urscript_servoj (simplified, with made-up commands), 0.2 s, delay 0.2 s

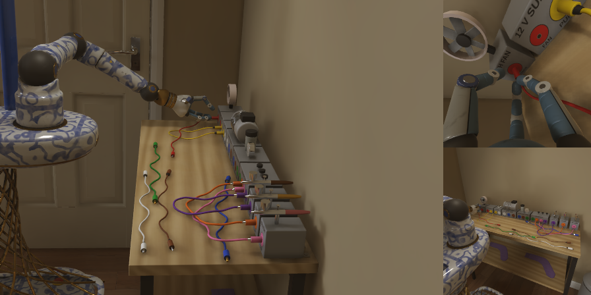R joints -87 83 -59 92 43 -12 -142, 630 407 43, 92 11 -38, -38 -4 -92, 16, tips 0 -32 147, 3 6 148, -9 5 147. Torso joints 531. Base. Camera 420 -1585 660, 13 93 -35, 99 -11 6
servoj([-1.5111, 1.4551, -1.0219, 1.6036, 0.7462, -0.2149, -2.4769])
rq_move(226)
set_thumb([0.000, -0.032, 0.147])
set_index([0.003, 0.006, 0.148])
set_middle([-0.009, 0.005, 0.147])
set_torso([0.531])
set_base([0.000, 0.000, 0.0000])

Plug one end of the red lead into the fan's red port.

servoj([-1.4907, 1.4683, -1.0311, 1.5748, 0.7500, -0.2075, -2.4775])
rq_move(223)
set_thumb([0.000, -0.032, 0.146])
set_index([-0.006, 0.004, 0.143])
set_middle([0.012, -0.003, 0.134])
set_base([0.000, 0.000, 0.0004])
